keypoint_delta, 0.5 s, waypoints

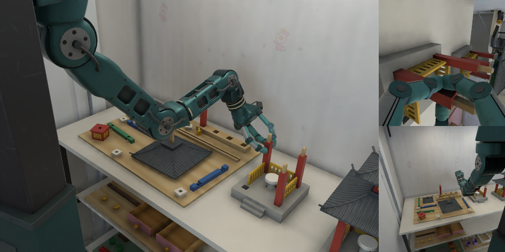R 261 604 953, 64 54 -55, 3 -73 -69, 16, tips 0 -6 151, 5 3 152, -32 18 152. Base. Camera 732, 1 50 87, 100 -2 0

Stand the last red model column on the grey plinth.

R498440506502511511504491493t500516490i476487482m500500500 B500500500
